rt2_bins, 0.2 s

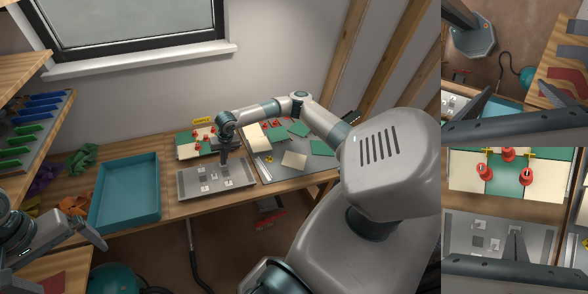R 601 -113 67, 12 2 -99, -46 -88 -8, 1. L 435 479 315, 0 0 -100, 0 100 0, 128. Base. Camera 88 289 817, 56 -43 -70, -65 -75 -6

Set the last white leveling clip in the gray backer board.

0 126 127 128 127 130 128 254 128 128 128 128 128 128 0 128 128 128
